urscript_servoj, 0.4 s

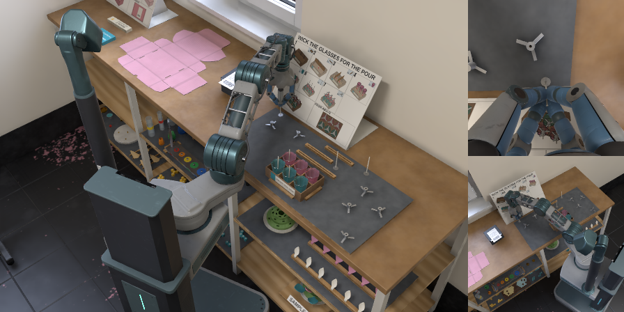R joints 24 -28 50 57 0 73 -18, 718 -32 84, 0 0 -100, 92 38 0, 1, tips 0 -9 159, 12 0 159, 0 11 159, -9 0 159. Torso joints 540. Base. Camera -783 -666 1385, 62 35 -70, 46 -89 -4
servoj([0.4196, -0.4904, 0.8696, 0.9919, 0.0006, 1.2820, -0.3212])
rq_move(253)
set_thumb([0.000, -0.009, 0.159])
set_index([0.012, 0.000, 0.159])
set_middle([0.000, 0.011, 0.159])
set_ring([-0.009, 0.000, 0.159])
set_torso([0.540])
set_base([0.000, 0.000, 0.0000])

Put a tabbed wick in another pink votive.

servoj([0.4179, -0.4884, 0.8674, 0.9888, 0.0006, 1.2874, -0.3216])
rq_move(255)
set_thumb([0.000, 0.000, 0.154])
set_index([-0.003, 0.000, 0.152])
set_middle([0.000, -0.004, 0.151])
set_ring([0.005, 0.000, 0.151])
set_base([0.000, 0.000, -0.0003])
